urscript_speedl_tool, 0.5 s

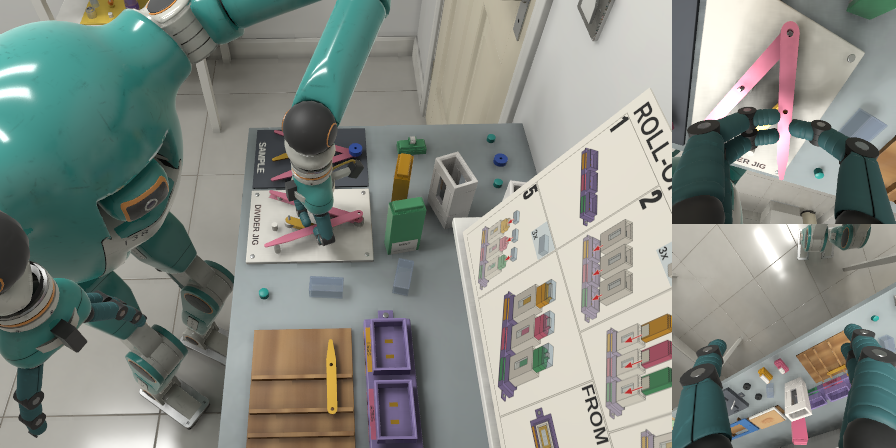R -283 613 244, 0 100 0, 49 0 87, 126, tips 0 -75 146, 12 74 147, -12 74 147. L -39 789 554, 0 100 0, 39 0 -92, 8, tips 0 13 130, 12 -12 131, -12 -12 131. Base. Camera 823, 0 81 58, 100 1 0

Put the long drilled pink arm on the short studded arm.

speedl(in_tool([0.000, 0.000, 0.000, 0.00, 0.00, 0.00]), a=5) # right
rq_move(0) # right
set_thumb([0.000, 0.000, 0.000]) # right
set_index([0.000, 0.000, 0.000]) # right
set_middle([0.000, 0.000, 0.000]) # right
speedl(in_tool([0.000, 0.000, 0.015, 0.00, 0.00, 0.00]), a=5) # left
rq_move(255) # left
set_thumb([0.000, 0.000, 0.000]) # left
set_index([0.000, 0.000, 0.000]) # left
set_middle([0.000, 0.000, 0.000]) # left
set_base([0.000, 0.000, 0.000])
